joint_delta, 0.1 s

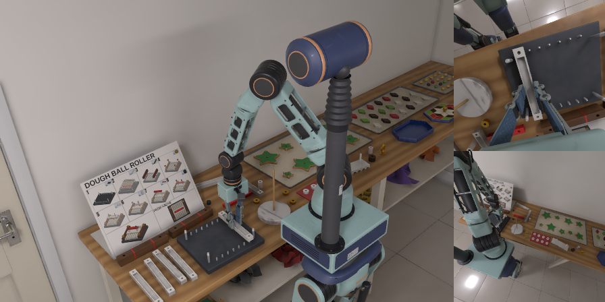R joints -42 28 -15 133 21 20 13, 335 170 69, 1 0 -100, 5 100 1, 22. Torso joints 449. Base. Camera -760 989 1210, 69 -51 -52, -62 -78 -6

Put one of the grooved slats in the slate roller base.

R511513511499507487492487 B500500500
